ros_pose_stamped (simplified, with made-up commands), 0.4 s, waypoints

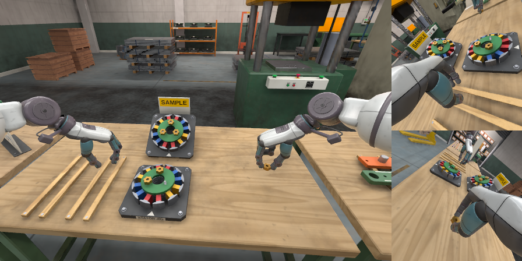R 735 -213 80, 0 4 -100, 17 98 4, 9, tips 21 36 153, 24 76 155, 8 55 79. L 720 371 75, -1 0 -100, -64 77 0, 31, tips 22 -32 153, 34 -83 155, 9 -84 154. Base. Head 4 32. Camera 238 6 520, 85 6 -53, 7 -100 0
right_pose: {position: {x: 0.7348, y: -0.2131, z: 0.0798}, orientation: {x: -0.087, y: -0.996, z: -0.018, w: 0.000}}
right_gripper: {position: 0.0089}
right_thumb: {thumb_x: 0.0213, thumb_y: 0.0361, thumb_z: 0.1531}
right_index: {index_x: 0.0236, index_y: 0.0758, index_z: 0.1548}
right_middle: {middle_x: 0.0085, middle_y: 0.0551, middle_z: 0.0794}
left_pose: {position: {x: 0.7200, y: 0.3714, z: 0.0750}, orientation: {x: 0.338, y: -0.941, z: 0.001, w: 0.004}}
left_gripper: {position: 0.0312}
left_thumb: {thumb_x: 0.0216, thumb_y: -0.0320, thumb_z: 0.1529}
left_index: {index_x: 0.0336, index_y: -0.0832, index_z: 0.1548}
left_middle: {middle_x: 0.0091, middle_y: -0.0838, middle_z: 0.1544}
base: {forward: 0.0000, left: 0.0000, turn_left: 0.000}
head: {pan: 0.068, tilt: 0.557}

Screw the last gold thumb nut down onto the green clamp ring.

right_pose: {position: {x: 0.6933, y: -0.0483, z: 0.0985}, orientation: {x: -0.138, y: -0.990, z: -0.019, w: -0.002}}
right_gripper: {position: 0.0000}
right_thumb: {thumb_x: 0.0258, thumb_y: 0.0726, thumb_z: 0.1388}
right_index: {index_x: 0.0303, index_y: 0.0415, index_z: 0.1390}
right_middle: {middle_x: 0.0085, middle_y: 0.0551, middle_z: 0.0793}
left_pose: {position: {x: 0.7200, y: 0.3716, z: 0.0758}, orientation: {x: 0.338, y: -0.941, z: 0.001, w: 0.003}}
left_gripper: {position: 0.0313}
left_thumb: {thumb_x: 0.0216, thumb_y: -0.0317, thumb_z: 0.1532}
left_index: {index_x: 0.0336, index_y: -0.0834, index_z: 0.1549}
left_middle: {middle_x: 0.0091, middle_y: -0.0835, middle_z: 0.1545}
base: {forward: -0.0001, left: -0.0001, turn_left: 0.000}
